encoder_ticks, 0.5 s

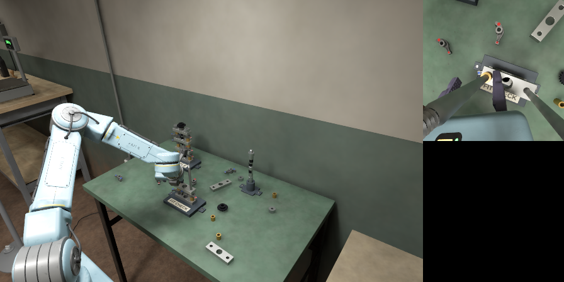R joints -53 57 -65 119 -50 -68 -87, 595 122 99, 50 29 -81, 50 -87 0, 61. Torso joints 493. Base. Camera -26 -592 767, 67 58 -47, 63 -77 -5
1447,2701,1309,3397,1476,1278,1053,61,493,0,0,2048

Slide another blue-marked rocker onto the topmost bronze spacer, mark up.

1318,2618,1199,3461,1373,1330,1153,72,493,0,0,2048
